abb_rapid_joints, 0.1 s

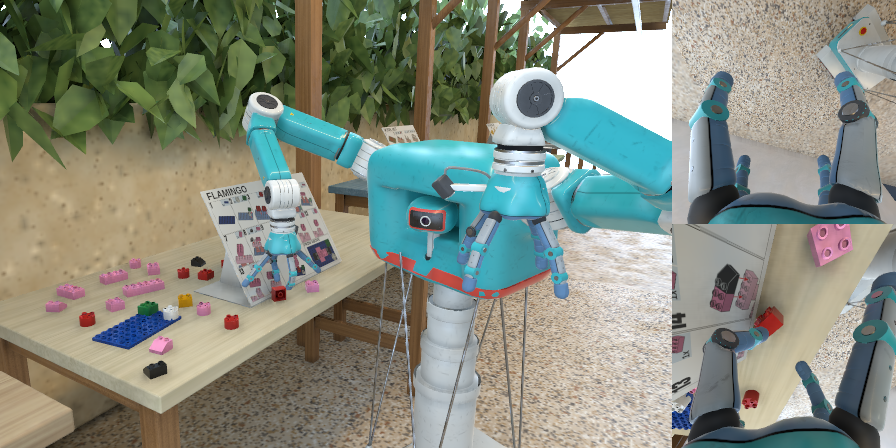R joints 113 59 -117 125 96 -53 -7, 374 -205 57, 0 0 -100, 5 100 0, 46, tips 0 -31 123, 97 0 108, 0 29 123, -97 0 108. L joints 65 87 -29 103 -76 115 -53, 403 432 274, 0 0 -100, 0 -100 0, 126, tips 0 73 123, 73 0 123, 0 -73 123, -73 0 123. Torso joints 323. Base. Camera 935 801 482, -56 -79 -24, -82 58 1
T_ROB_R: MoveAbsJ [113.0,58.7,-117.4,125.5,96.0,-53.1,-7.3], vmax, fine, tool0;
T_ROB_R: g_MoveTo 46.3;
T_ROB_R: Set_thumb [0.0,-31.1,122.7];
T_ROB_R: Set_index [96.9,0.0,107.9];
T_ROB_R: Set_middle [0.0,28.6,122.6];
T_ROB_R: Set_ring [-96.9,0.0,107.9];
T_ROB_L: MoveAbsJ [65.3,87.5,-28.9,103.2,-75.8,115.3,-53.4], vmax, fine, tool0;
T_ROB_L: g_MoveTo 126.1;
T_ROB_L: Set_thumb [0.0,72.7,123.1];
T_ROB_L: Set_index [72.8,0.0,123.1];
T_ROB_L: Set_middle [0.0,-72.8,123.1];
T_ROB_L: Set_ring [-72.8,0.0,123.1];
Set_torso [322.8];
Set_base [0.0,0.0,0.0];

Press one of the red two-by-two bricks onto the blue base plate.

T_ROB_R: MoveAbsJ [113.1,58.7,-117.5,125.6,95.8,-53.2,-7.1], vmax, fine, tool0;
T_ROB_R: g_MoveTo 48.7;
T_ROB_R: Set_thumb [0.0,-31.1,123.7];
T_ROB_R: Set_index [96.1,0.0,109.2];
T_ROB_R: Set_middle [0.0,31.6,122.6];
T_ROB_R: Set_ring [-96.1,0.0,109.2];
